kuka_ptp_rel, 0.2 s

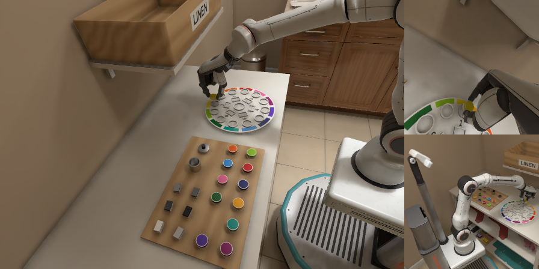R joints 1 13 101 -7 33 -10, 706 14 862, 1 1 -100, 100 0 1, 15, tips 21 40 176, 22 88 178, 9 64 89, -14 60 80, -31 60 72. Torso joints 324. Camera 282 663 1438, 43 -54 -72, -85 -52 -11

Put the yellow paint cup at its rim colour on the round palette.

PTP_REL {A1 0.07, A2 0.45, A3 0.55, A4 0.13, A5 -0.52, A6 0.04}
GRIP(0.0)
